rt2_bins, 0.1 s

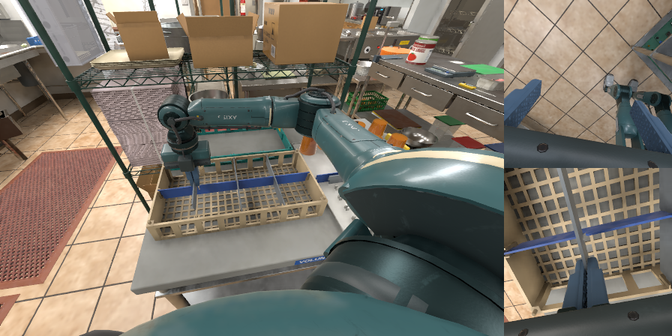R 493 -173 121, 0 1 -100, -50 -87 -1, 2. L 374 433 257, 0 0 -100, 0 -100 0, 110. Base. Head -40 42. Camera 94 -53 517, 57 -48 -67, -64 -77 0

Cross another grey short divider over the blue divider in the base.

0 128 128 128 128 128 128 255 128 128 128 128 128 128 0 128 128 128 128 128
